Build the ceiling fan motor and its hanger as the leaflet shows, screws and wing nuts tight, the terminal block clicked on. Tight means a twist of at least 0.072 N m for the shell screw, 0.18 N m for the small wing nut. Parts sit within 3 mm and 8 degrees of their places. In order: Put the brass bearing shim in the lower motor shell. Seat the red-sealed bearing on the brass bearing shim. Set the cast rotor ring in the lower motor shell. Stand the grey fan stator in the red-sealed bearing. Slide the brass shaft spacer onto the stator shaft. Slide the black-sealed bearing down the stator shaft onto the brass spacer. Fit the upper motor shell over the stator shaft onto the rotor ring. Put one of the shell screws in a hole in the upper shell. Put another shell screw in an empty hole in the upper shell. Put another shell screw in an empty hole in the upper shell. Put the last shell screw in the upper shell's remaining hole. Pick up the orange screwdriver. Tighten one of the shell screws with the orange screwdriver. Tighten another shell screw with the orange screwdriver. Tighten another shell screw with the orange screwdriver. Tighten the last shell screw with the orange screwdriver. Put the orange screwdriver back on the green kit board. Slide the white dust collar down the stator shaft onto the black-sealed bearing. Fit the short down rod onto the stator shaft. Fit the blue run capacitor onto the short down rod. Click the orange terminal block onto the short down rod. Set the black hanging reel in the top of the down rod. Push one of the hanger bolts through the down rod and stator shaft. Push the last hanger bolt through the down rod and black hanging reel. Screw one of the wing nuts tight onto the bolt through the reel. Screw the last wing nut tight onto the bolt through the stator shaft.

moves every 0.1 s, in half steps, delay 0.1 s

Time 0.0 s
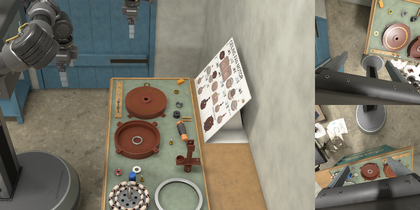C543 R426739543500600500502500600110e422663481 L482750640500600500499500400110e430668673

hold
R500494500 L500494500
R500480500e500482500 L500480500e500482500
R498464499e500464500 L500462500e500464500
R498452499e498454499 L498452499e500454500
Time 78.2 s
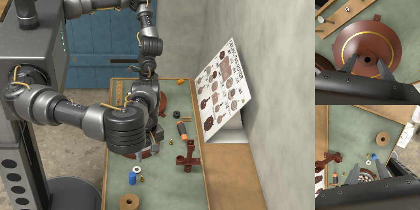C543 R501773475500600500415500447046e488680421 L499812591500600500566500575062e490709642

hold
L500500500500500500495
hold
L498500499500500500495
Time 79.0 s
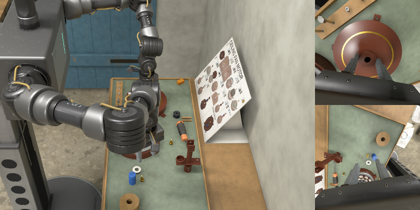C543 R501774475500600500415500447046e488680421 L499812591500600500566500575050e490709642

L499470497
L498454493
L496432480
L496416467
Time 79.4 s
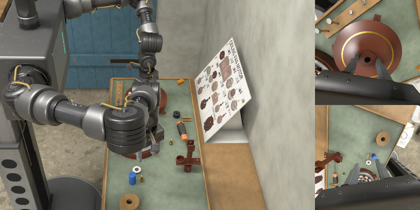C543 R501773475500600500415500447046e488680421 L499803590500600500566500575050e490703641

L493412449500502500500
L492414434
L489418423e520438433
L489424417500502500500e518436420
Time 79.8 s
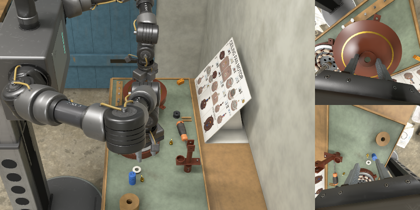C543 R501773475500600500415500447046e488680421 L497785577500600500566500575050e494691632

L486430412e512426411
L486434407e506430409
L486442405500502500500e504446409
L486450401e502462408
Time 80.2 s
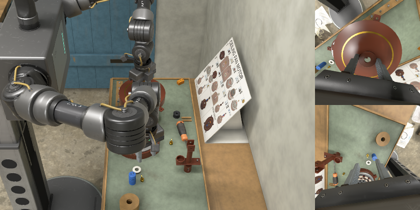C543 R501773475500600500415500447046e488680421 L494772558500600500567500574050e496677613

L488464401e500478408
L486484405e500492410
L490508421498502499500e501508425
L492526441
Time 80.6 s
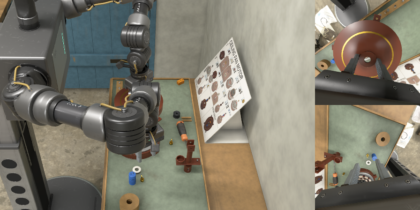C543 R501773475500600500415500447046e488680421 L491769538500600500568500574050e496675594

L495528469
L497520491
L498510499
hold
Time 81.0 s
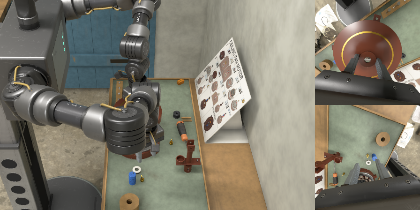C543 R501774475500600500415500447046e488680421 L491774534500600500568500574050e496680589

hold
hold
hold
hold
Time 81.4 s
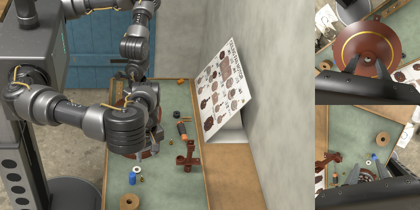C543 R501774475500600500415500447046e488680421 L491774534500600500568500574050e496680589

hold
hold
L500502500
L500508500
L500518500
